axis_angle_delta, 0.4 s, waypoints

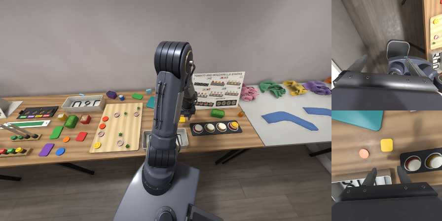R 24 -526 877, 0 0 -100, -93 -36 0, 59. L 334 270 1249, 0 0 -100, 0 -100 0, 110. Base. Head -70 52. Camera -4 -72 1523, 21 -58 -79, -94 -34 0

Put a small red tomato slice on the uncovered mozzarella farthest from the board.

right position: 14.0 5.0 0.1; rotation: 0.49 -0.86 -0.12 0.3
left position: 0.0 0.0 0.0; rotation: -0.96 0.29 -0.01 0.1
base: 0.0 0.0 0.0
head: 0.1 -0.1
